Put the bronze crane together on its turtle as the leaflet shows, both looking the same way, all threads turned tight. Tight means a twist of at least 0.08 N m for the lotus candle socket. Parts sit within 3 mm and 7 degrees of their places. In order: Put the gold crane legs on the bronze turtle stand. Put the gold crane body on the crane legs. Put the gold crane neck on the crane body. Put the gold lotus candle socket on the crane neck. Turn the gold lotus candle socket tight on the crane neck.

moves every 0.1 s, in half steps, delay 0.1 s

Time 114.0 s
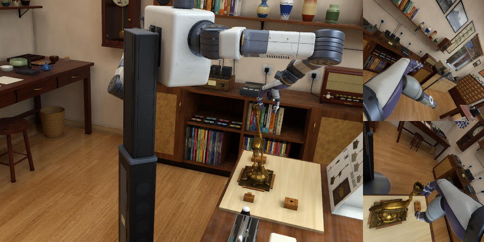C520 R594614620500600500428500569050t515514624i523579626m506580625r490540566l479539560e608536528 L493564739597514482481504402096t515512623i521394624m504394625r487393622l472396602e432613661

R498502502500392500500e521512592
R498502502500390500500
R500498502500390498500e512498601
R500500500498392498500i500501500
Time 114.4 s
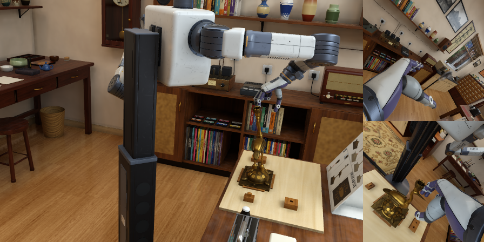C520 R594614620499600501400499499050t515514624i524579626m506580625r490540566l479539560e612541546 L493564739597514482481504402096t515512623i521394624m504394625r487393622l472396602e432612661

R502500500498390498500e501488594
R500502500498392498500e495476588 Le498504502
R500500498498394498500
R500500498498394498500e489478563
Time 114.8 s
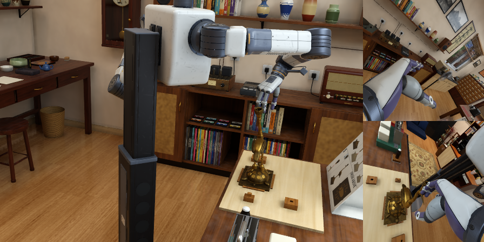C520 R594615621500600501430500428050t515514624i524579626m506579625r490540566l479539560e612538564 L493564739597514482481504402096t515512623i521394624m504394625r487393622l472396602e433612661

R500500498500406500500m501501500 Le500500500
R500500496500424500500m501502500
R500500498500454500500m500503500
R500502500500480500500m500501500
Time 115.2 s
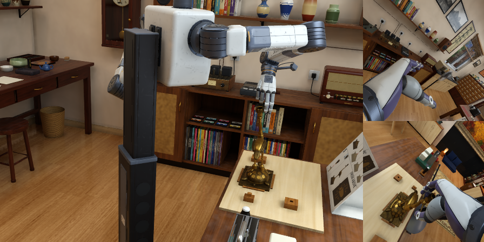C520 R594614620500600500485500401050t515514624i524579626m507579625r490540566l479539560e611534574 L493564739597514482481504402096t515512623i521394624m504394625r487393622l472396602e432612661

hold
hold
hold
hold
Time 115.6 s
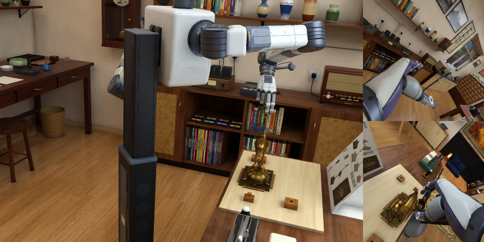C520 R594614620500600500489500401051t515514625i524579626m506580625r490540566l479539560e610534575 L493564739597514482481504402096t515512623i521394624m504394625r487393622l472396602e432612661

hold
hold
R500500500
hold
